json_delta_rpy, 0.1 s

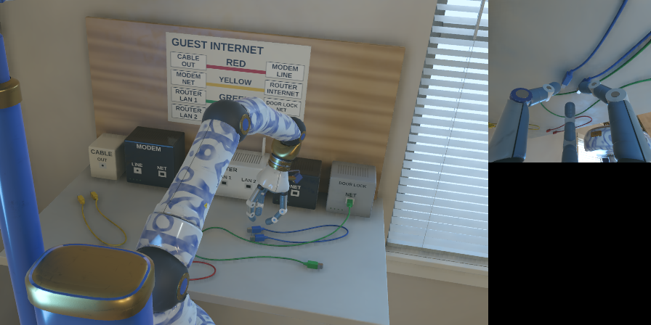R 575 -121 56, -17 24 -96, -95 -30 10, 34, tips 0 -25 147, 22 13 146, -21 13 146. Base. Camera -609 -237 848, 87 12 -47, 16 -99 4

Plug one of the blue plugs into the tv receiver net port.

{"arm": {"position": {"x": 0.0, "y": -0.1, "z": -2.3}, "rotation": {"roll": 0.0, "pitch": 0.0, "yaw": 0.5}}}
